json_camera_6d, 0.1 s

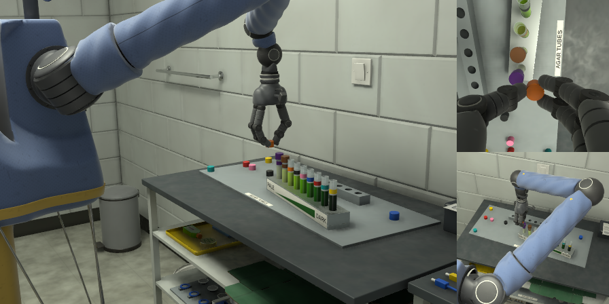R 132 -40 1701, 3 97 23, -92 11 -37, 13, tips 0 -19 176, 15 17 178, -15 17 177. Camera 523, -3 -97 -22
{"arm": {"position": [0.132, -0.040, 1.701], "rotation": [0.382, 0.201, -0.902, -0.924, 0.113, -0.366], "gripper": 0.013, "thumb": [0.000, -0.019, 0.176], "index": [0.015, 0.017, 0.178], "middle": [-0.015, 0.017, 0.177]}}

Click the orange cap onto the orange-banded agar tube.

{"arm": {"position": [0.164, -0.037, 1.663], "rotation": [0.359, 0.198, -0.912, -0.933, 0.103, -0.345], "gripper": 0.000, "thumb": [0.000, 0.001, 0.167], "index": [0.015, 0.000, 0.171], "middle": [-0.015, 0.003, 0.172]}}
